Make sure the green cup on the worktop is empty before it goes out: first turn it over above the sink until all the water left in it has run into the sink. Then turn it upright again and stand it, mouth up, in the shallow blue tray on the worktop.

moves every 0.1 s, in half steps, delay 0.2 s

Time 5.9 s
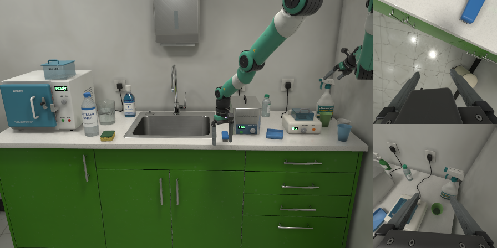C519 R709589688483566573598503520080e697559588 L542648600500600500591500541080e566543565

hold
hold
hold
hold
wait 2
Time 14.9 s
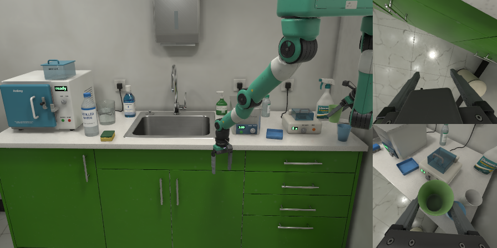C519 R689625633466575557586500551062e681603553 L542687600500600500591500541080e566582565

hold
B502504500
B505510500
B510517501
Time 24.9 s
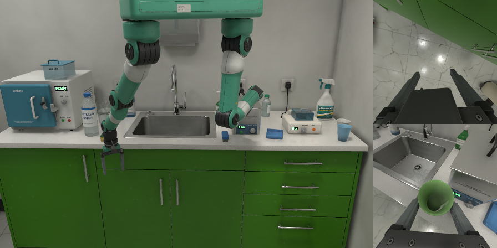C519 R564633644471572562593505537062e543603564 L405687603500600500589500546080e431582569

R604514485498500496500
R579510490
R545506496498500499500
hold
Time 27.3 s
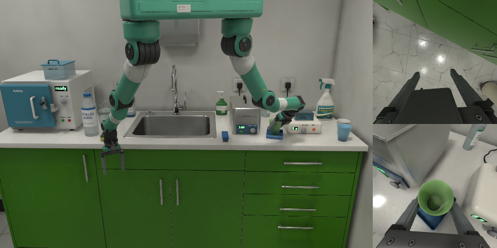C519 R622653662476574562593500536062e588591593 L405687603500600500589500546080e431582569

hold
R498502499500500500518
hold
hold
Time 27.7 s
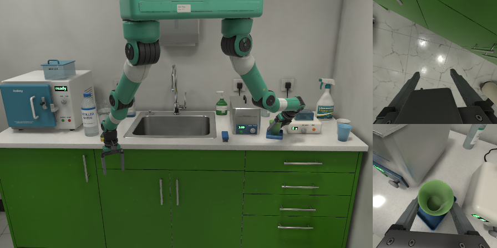C519 R622654662476575562593500536062e588591593 L405687603500600500589500546080e431582569

hold
R505488491
R509470476
R518448457
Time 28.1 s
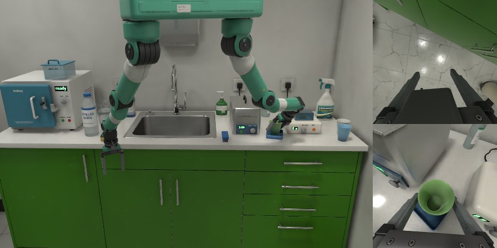C519 R622654662476575562593500536080e588591593 L405687603500600500589500546080e431582569

R522428440
R528414429
R527410424
R526414428
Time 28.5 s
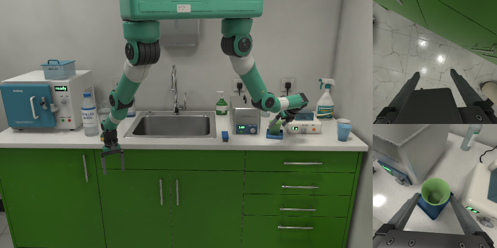C519 R625646655477575562593500536080e587592590 L405687603500600500589500546080e431582569

R523426438
R516446456
R509470476
R502488491
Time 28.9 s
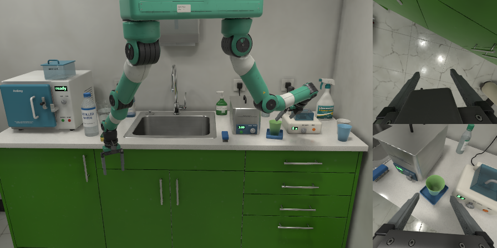C519 R629631643477575562594500535080e589593585 L405687603500600500589500546080e431582569

hold
hold
hold
hold
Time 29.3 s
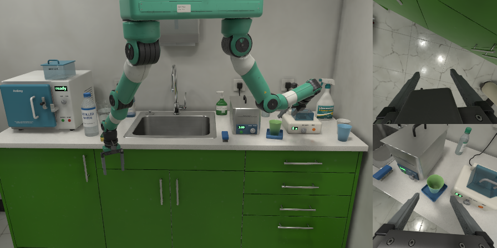C519 R630628640476575562593500536080e590592584 L405687603500600500589500546080e431582569

hold
hold
hold
hold
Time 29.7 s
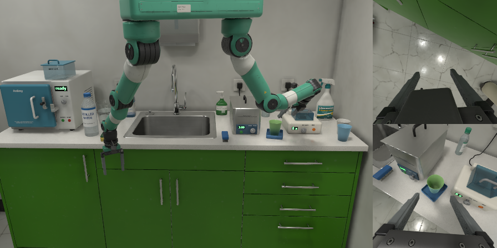C519 R630628640476575562593500536080e590592584 L405687603500600500589500546080e431582569

hold
hold
hold
hold
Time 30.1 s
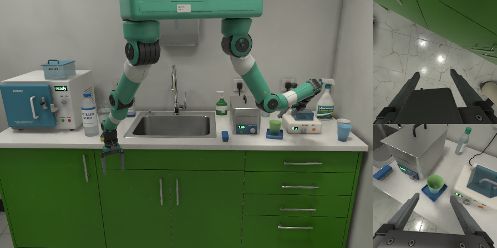C519 R630628640476575562593500536080e590592584 L405687603500600500589500546080e431582569

hold
hold
hold
hold
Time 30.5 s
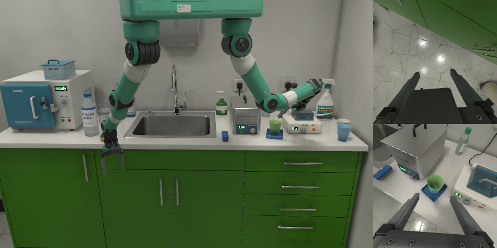C519 R630628640476575562593500536080e590592584 L405687603500600500589500546080e431582569

done
